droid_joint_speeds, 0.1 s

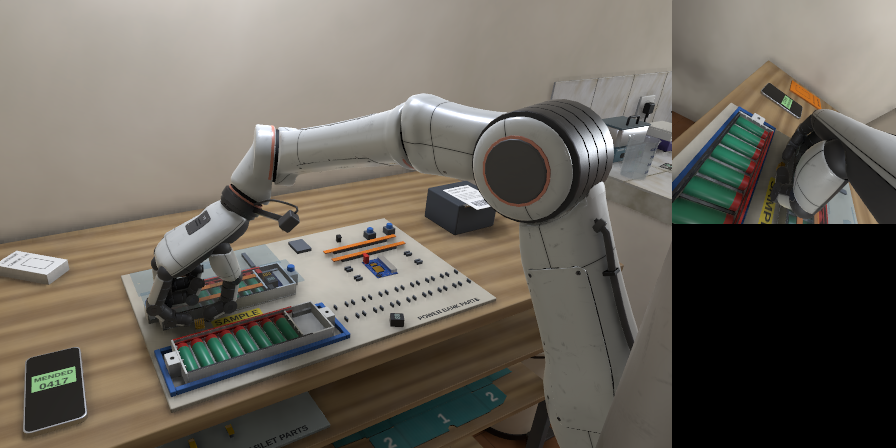R joints -30 19 91 20 72 -106, 494 411 837, 0 1 -100, -16 99 1, 4, tips 24 48 155, 25 86 156, 9 62 105, -14 57 94, -31 56 84. Torso joints 294. Base. Camera -213 385 1360, 86 -23 -45, -24 -97 4

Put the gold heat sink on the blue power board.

[0.00, 0.00, 0.00, 0.00, 0.00, 0.00, 1.00, 0.000, 0.026, 0.000, 0.001, -0.020, 0.001, 0.000, 0.000, 0.000, 0.000, 0.000, 0.000, 0.000, 0.000, 0.000, 0.000, 0.000, 0.000, 0.00]
